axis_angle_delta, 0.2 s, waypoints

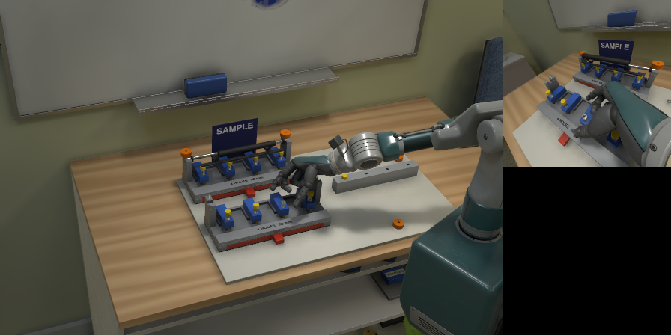R 569 -78 103, 5 71 -71, 100 -7 0, 49, tips 15 8 127, 17 89 128, 4 55 108, -9 40 65, -22 39 59. Camera -320 953 1197, 56 -57 -60, -69 -72 4

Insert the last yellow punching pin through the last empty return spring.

position: 0.0 0.0 0.0; gripper: 9.6; thumb: 0.1 -1.9 -0.4; index: 0.6 1.6 -0.4; middle: 0.1 4.8 1.7; ring: 0.0 0.0 0.0; little: 0.0 0.0 0.0
